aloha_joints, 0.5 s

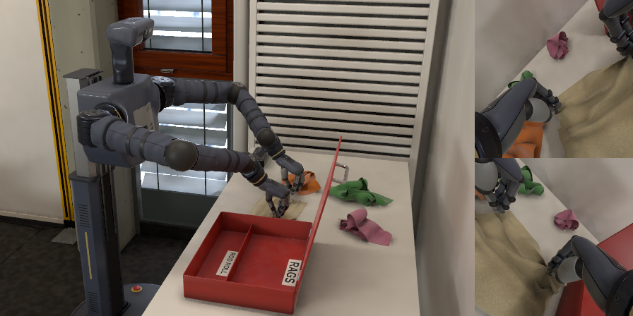R joints 87 15 -111 88 -136 52 -100, 602 31 856, 6 3 -100, 95 29 7, 0, tips 13 36 125, 17 49 125, 4 46 125, -12 47 122, -28 49 110. L joints 79 50 -100 100 42 -49 65, 604 215 853, 6 -1 -100, -99 12 -6, 0, tips 14 -45 123, 23 -51 126, 4 -50 125, -13 -53 122, -28 -55 110. Torso joints 679. Base. Camera 1031 -1624 1747, -31 87 -38, 94 33 0
[1.384, 0.874, -1.748, 1.747, 0.728, -0.854, 1.132, 0.00, 0.014, -0.045, 0.123, 0.023, -0.051, 0.126, 0.004, -0.050, 0.125, -0.013, -0.053, 0.122, -0.028, -0.055, 0.110, 1.526, 0.256, -1.934, 1.528, -2.366, 0.907, -1.751, 0.00, 0.013, 0.036, 0.125, 0.017, 0.049, 0.125, 0.004, 0.046, 0.125, -0.012, 0.047, 0.122, -0.028, 0.049, 0.110, 0.679, 0.000, 0.000, 0.000]

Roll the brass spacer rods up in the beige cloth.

[1.398, 0.859, -1.746, 1.745, 0.766, -0.878, 1.115, 0.62, 0.015, -0.010, 0.124, 0.021, -0.084, 0.125, 0.004, -0.084, 0.125, -0.012, -0.085, 0.122, -0.028, -0.087, 0.110, 1.564, 0.305, -1.918, 1.685, -2.449, 0.993, -1.657, 0.00, 0.018, 0.059, 0.116, 0.020, 0.035, 0.119, 0.004, 0.041, 0.122, -0.012, 0.047, 0.122, -0.028, 0.050, 0.109, 0.679, 0.000, 0.000, 0.000]
